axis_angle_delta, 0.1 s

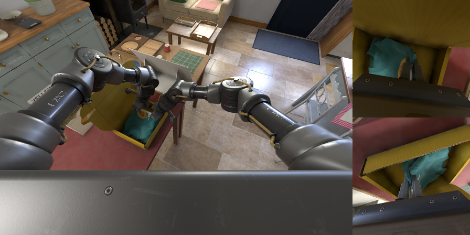R 523 135 89, 10 49 -87, -90 42 14, 8. L 575 233 88, 5 38 -92, 89 -43 -13, 8. Base. Head 0 60. Camera 117 0 774, 50 0 -87, 0 -100 0

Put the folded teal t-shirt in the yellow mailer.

right position: -0.1 0.0 -0.5; rotation: 0.35 0.40 -0.85 0.1; gripper: 0.8
left position: 0.0 0.0 -0.5; gripper: 0.8
base: 0.0 0.0 0.0
head: 0.1 0.0
